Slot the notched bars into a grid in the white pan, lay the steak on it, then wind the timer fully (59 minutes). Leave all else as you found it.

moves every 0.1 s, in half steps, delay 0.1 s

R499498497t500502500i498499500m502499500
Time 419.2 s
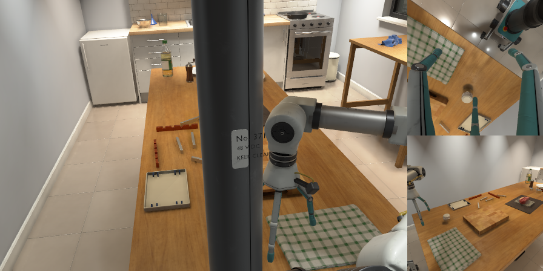C529 R545654404500600500402500480175t500404700i583548700m417548700e630584380

Rt500505500i495497501m505497501
Rt500523506i479488506m521488506
Rt500524506i479488506m521488506
Rt500524505i479488505m521488505
Rt500524502i481489502m519489502
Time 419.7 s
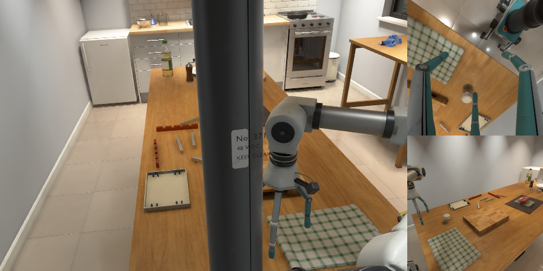C529 R546654404500600500402500480139t500424705i566538705m434538705e630584380

Rt500524501i485491501m515491501
Rt500524500i488493500m512493500
Rt500523499i491495499m509495499
Rt500518497i493496498m507496498
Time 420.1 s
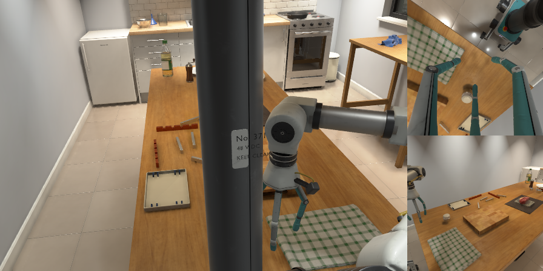C529 R546654404500600500402500480088t500455707i546526707m454526707e630584380

Rt500513497i494496498m506496498
Rt500509497i494497498m506497498
Rt500509496i494496497m506496497
Rt500507496i494497497m506497497
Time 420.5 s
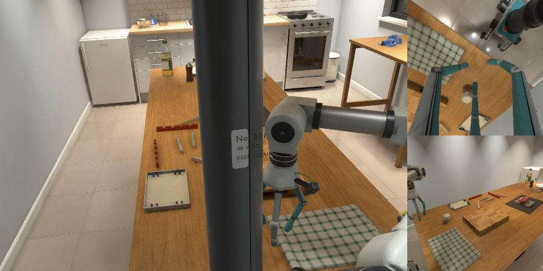C529 R546654404500600500402500480060t500475703i537521704m463521704e630584380

Ri494497497m506497497
Ri495497497m505497497
hold
R497496497i498499499m502499499
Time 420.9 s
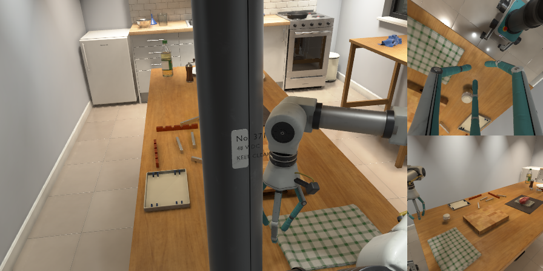C529 R546654404500600500402500480042t500482699i528516700m472516700e630584380

R495496496
hold
hold
hold
R503496499
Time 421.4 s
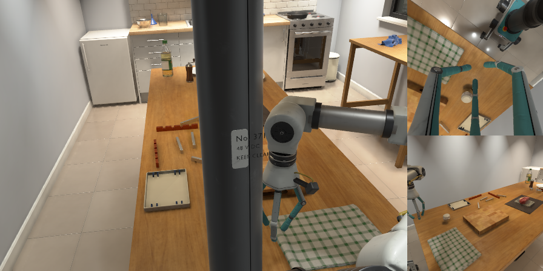C529 R545654404500600500402500480041t500482699i527516699m473516699e630584380

R520490508500506500500
R546480520500514500500
R578468537500524500500
R604460552501530498500
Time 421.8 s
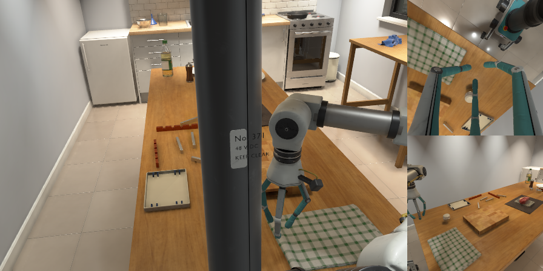C529 R549652406500600500401500484041t500482699i527516699m473516699e632585378

R622454561501534498500
R630452564501536498500e547538441
R631450565501536498500e538530448
R624452562501536498500e530524458
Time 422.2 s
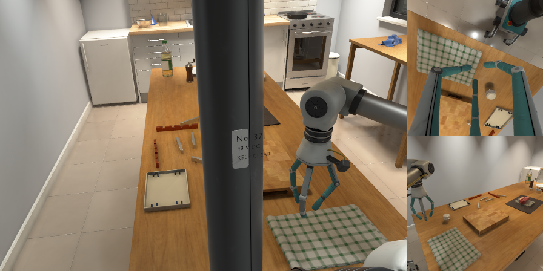C529 R569645416499600500400499503041t500482699i527516699m473516699e640591369

R604460552501530498500e521518469
R580470538501524498500e512510481
R546480520
R520488510
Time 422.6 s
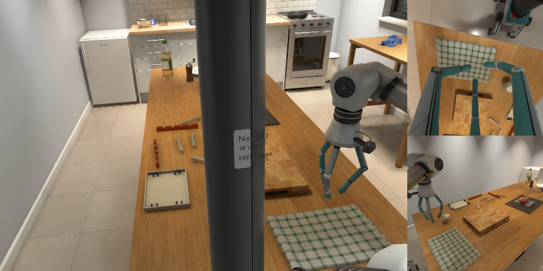C529 R587639424499600499402499520041t500482699i527516699m473516699e644594363

hold
hold
hold
hold
B500502499
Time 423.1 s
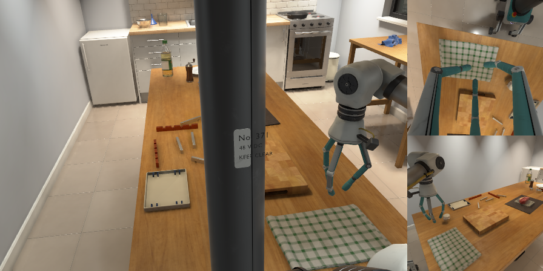C529 R588639425500600500402500521041t500482699i527516699m473516699e644594363

B501506496
B502513491
B502521486
B503529481
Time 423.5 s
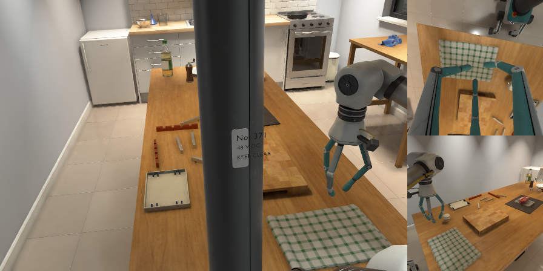C529 R588639424500600500403500523041t500482699i527516699m473516699e643594361

R491494494 B504536477
B506542472
B506547468
B507552465
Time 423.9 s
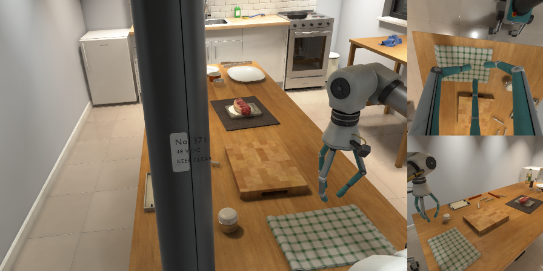C529 R581639418500600500404500529041t500482699i527516699m473516699e632593352

B508558462
B509562458
B510566455
B510569453
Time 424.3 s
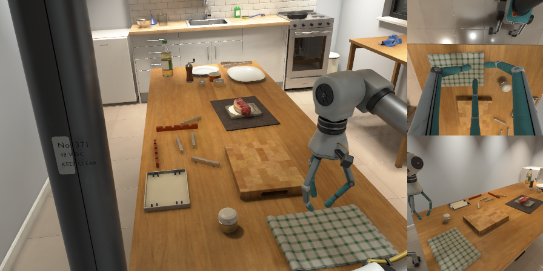C529 R570639409500600500408500539041t500482699i527516699m473516699e613593337

B511572452
B511574451
B511575450
B511575450
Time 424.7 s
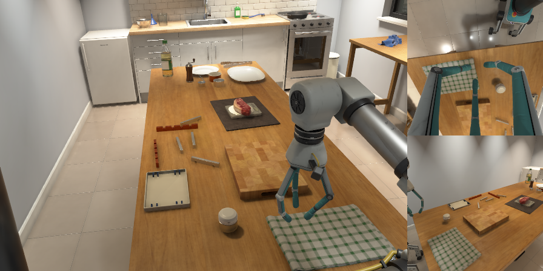C529 R555639399500600500414500552041t500482699i527516699m473516699e588593322

B511574450
B511573450
B511571452
B511569454
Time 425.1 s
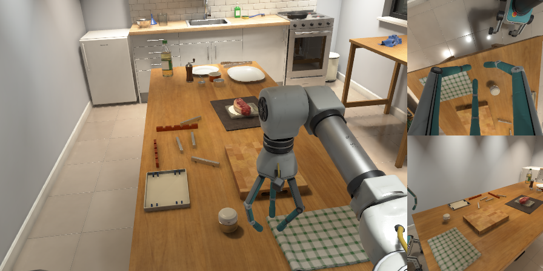C529 R538639391500600500423500563041t500482699i527516699m473516699e559594310

B510566456
B509562458
B508557461
B507552465
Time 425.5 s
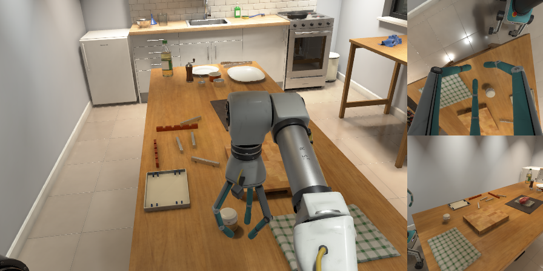C529 R521639386500600500432500573041t500482699i527516699m473516699e533594303

B506547469
B505541473
B504534477
B503527482
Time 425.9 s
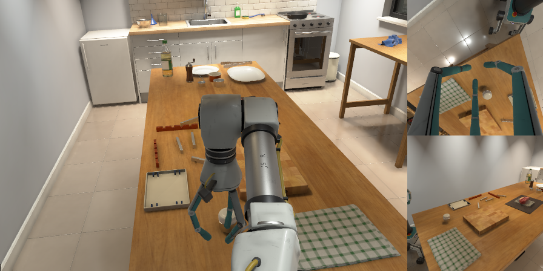C529 R510639384500600500439500579041t500482699i527516699m473516699e513594300

B503520486
B502513491
hold
B501503499
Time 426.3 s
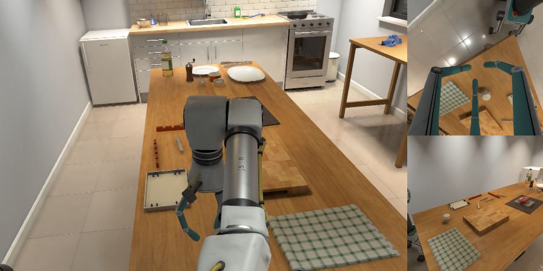C529 R504639383500600500442500582041t500482699i527516699m473516699e504594299

B504504499
B507508499
B510512498
B513517497
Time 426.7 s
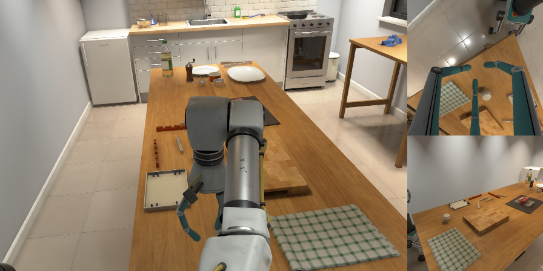C529 R505639384500600500443500582041t500482699i527516699m473516699e503594301

B516520496
B519523496
B522526496
B525529495
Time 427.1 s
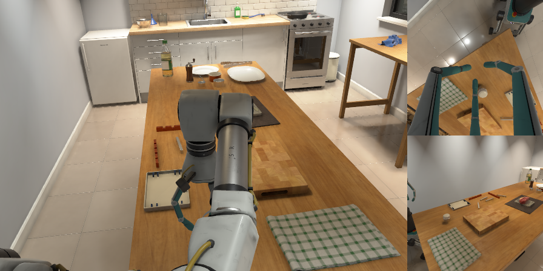C529 R501639393500600500443500582041t500482699i527516699m473516699e499593309

B528532494
B530535493
B533538493
B535541493
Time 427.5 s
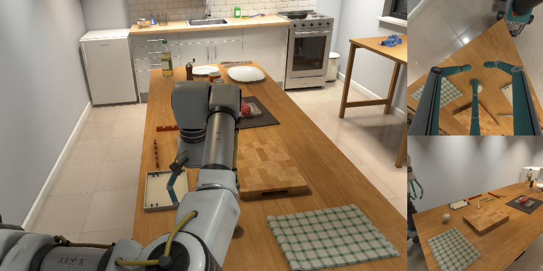C529 R496639407500600500445500583041t500482699i527516699m473516699e493594324

B537544492
B539546492
B542548492
B543550491
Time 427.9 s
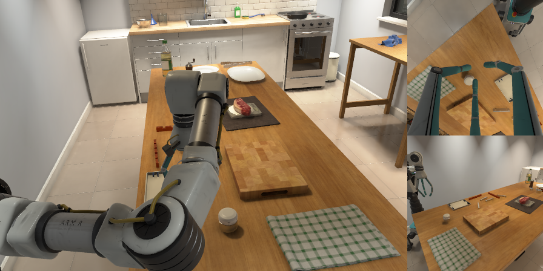C529 R490639427500600500447500585041t500482699i527516699m473516699e485594343

B545552490
B546554490
B548556490
B548557490
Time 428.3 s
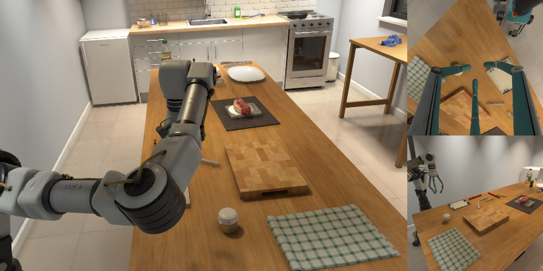C529 R484639450500600500449500586041t500482699i527516699m473516699e476594367

B550558490
B550558490
B551559489
B551559489
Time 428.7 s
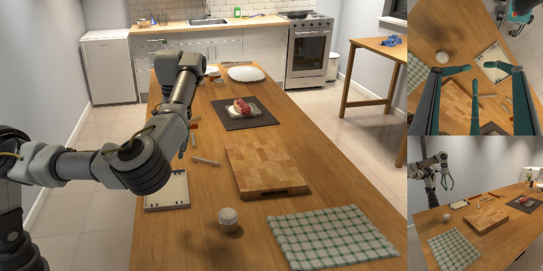C529 R477639477500600500451500587041t500482699i527516699m473516699e467594393

B552560489
B551560489
B551560489
B550559490
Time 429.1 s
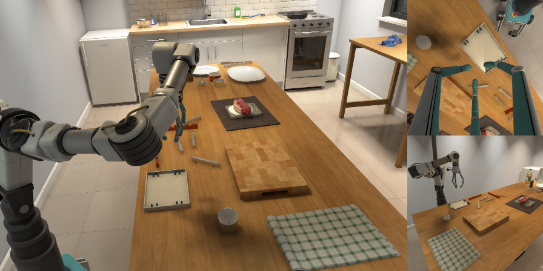C529 R471639504500600500454500589041t500482699i527516699m473516699e459594421

B550558490
B549557490
B549556490
B547555490
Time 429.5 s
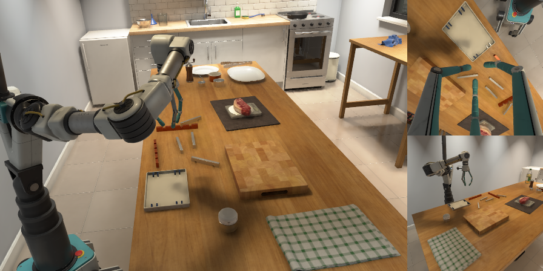C529 R466639532500600500457500590041t500482699i527516699m473516699e451594449

B546553490
B544551491
B542549491
B540547491
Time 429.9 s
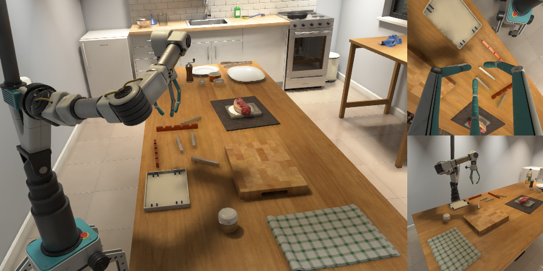C529 R462639557500600500460500591041t500482699i527516699m473516699e445594474

B539545492
B537543493
B534540493
B531537493
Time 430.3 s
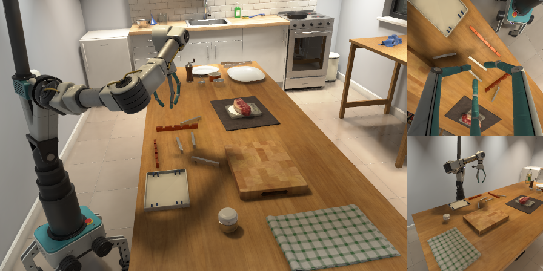C529 R460639578500600500462500592041t500482699i527516699m473516699e441594496

B529534494
B526531494
B524528495
B521525496
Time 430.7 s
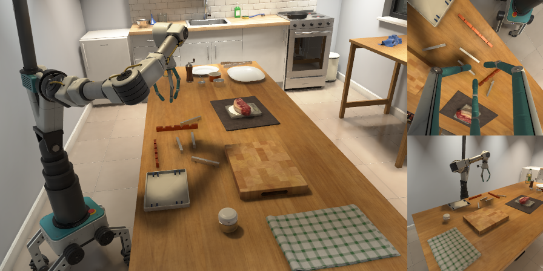C529 R458639594500600500463500593041t500482699i527516699m473516699e437594512

B518521496
B515517497
B512514498
B509511498
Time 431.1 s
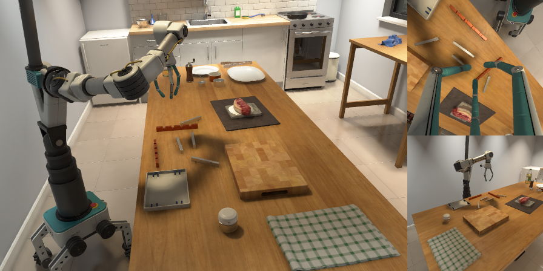C529 R457639605500600500465500593041t500482699i527516699m473516699e435594523

B505507498
hold
hold
hold
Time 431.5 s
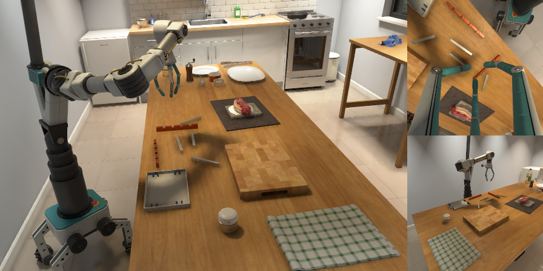C529 R457639608500600500465500594041t500482699i527516699m473516699e435594526

hold
hold
hold
R495506507500480500500
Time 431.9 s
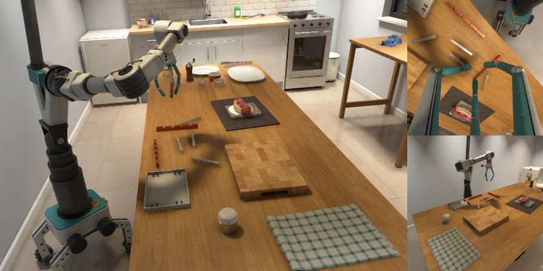C529 R457639607500600500465500594041t500482699i527516699m473516699e435594526

R497518514500458500500
R497534525500428500500
R498544532503406499500
R498550538503390499500
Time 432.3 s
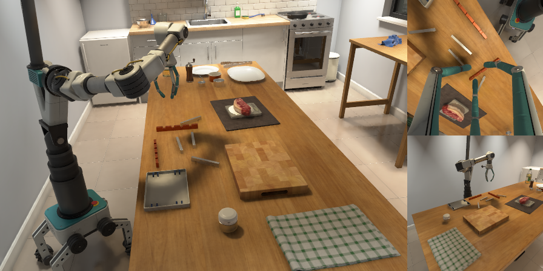C529 R457642609500600500448500585041t500482699i527516699m473516699e435594527

R498552538503384499500e508506512
R498554538503382499500e510502519
R498554538503382499500
R498554538503384499500
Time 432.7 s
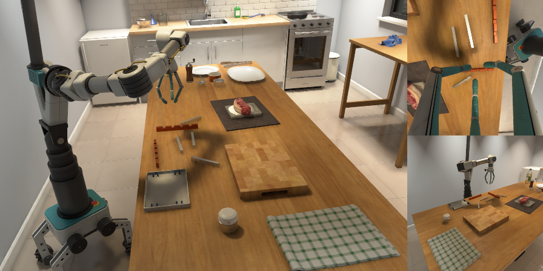C529 R457650616500600501407499538041t500482699i527516699m473516699e437595530

R498554538503384497500
R498552538503382497500
R498552538503382497500e511506521
R498552538503382497500e511504521
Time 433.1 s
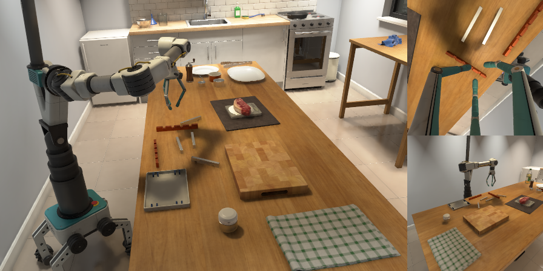C529 R457660622500600502404500473041t500482699i527516699m473516699e439596534

R497554540501382496500
R498554538501382496500
R498554538503382497500
R498560538503384497500
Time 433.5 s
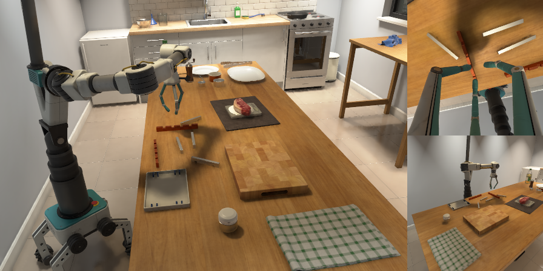C529 R457669628499600502442501419041t500482699i527516699m473516699e442597539

R499568536503390497500e513514527
R498576527501416496500
R498574516501446496500
R497552507
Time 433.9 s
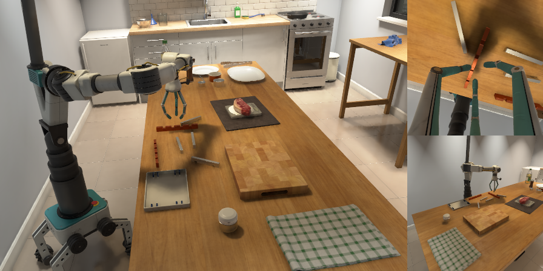C529 R458680634499600503500503400041t500482699i527516699m473516699e444599545

hold
R496506500502498501500
hold
hold
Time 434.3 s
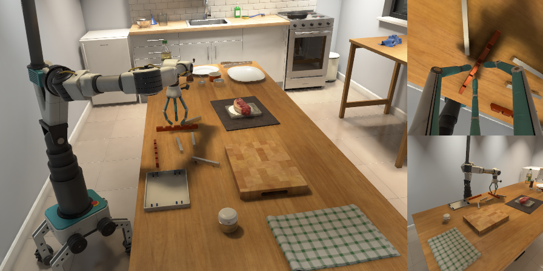C529 R458687635500600503511503401041t500482699i527516699m473516699e445601546

hold
R498516499
R499534497
R499546497
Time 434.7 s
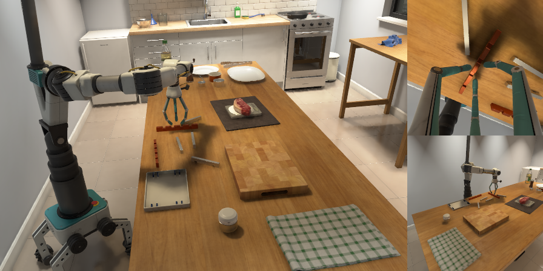C529 R458687635499600504511504401041t500482699i527516699m473516699e445601545

R497544501501500498500
R497530501
hold
R497504501
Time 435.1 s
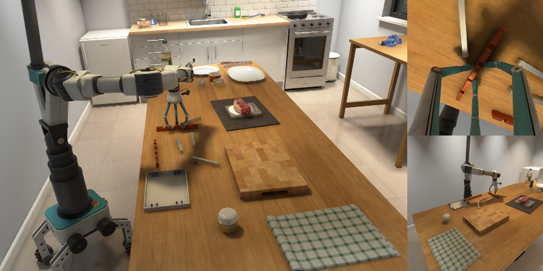C529 R458695635499600504511504401041t500482699i527516699m473516699e445603546

hold
hold
hold
Rt500512499i494497500m506497500
hold
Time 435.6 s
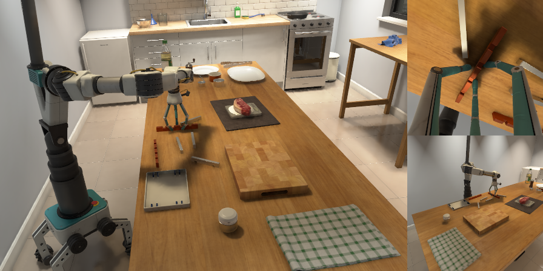C529 R458696635500600504511504401041t500482699i527516699m473516699e445603546

Rt500511499
Rt500507499i498498500m502498500
Rt500510499i497496500m503496500
Rt500512498i497494500m503494500
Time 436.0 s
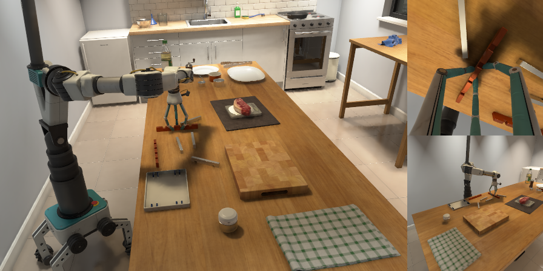C529 R458696635500600504511504401027t500493699i522514700m478514700e445603546

Rt500514497i496492500m504492500
Rt500515495i495490499m505489499
Rt500516493i495487497m505487497
Rt500514493i494486495m506485495
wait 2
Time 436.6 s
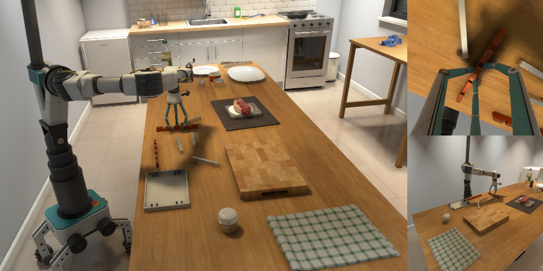C529 R458696635500600504511504401025t500494700i521513700m479513700e445603546

hold
hold
R497470501498500499500
R497440497496502499500
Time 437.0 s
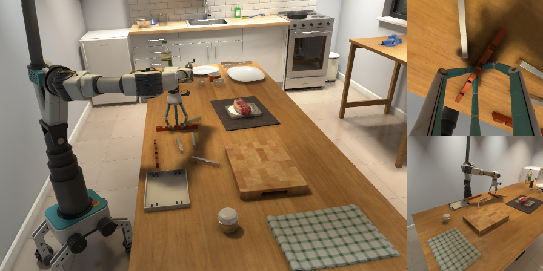C529 R458696635500600504511504401025t500493700i521513699m479512699e445603546

R500408474494510500500e490472477
R501398442492520499500
R507420400494534500500
R512454367496544499500
